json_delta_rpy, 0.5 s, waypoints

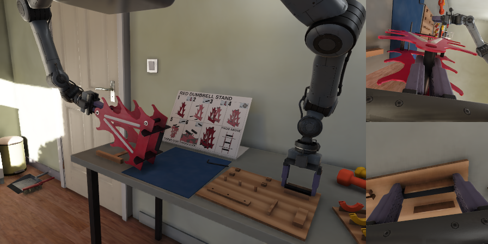R 401 -427 18, -11 1 -99, -9 -100 0, 82. L 242 335 195, 19 -94 -30, 0 -31 95, 14. Base. Camera -415 -477 400, 82 52 -24, 54 -84 4

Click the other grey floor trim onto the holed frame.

{"right": {"position": {"x": -2.9, "y": 0.3, "z": 15.0}, "rotation": {"roll": 0.0, "pitch": -0.4, "yaw": 0.0}, "grip": 0.84}, "left": {"position": {"x": 0.0, "y": 0.8, "z": 1.3}, "rotation": {"roll": -0.1, "pitch": 0.0, "yaw": 0.0}, "grip": 0.00}}
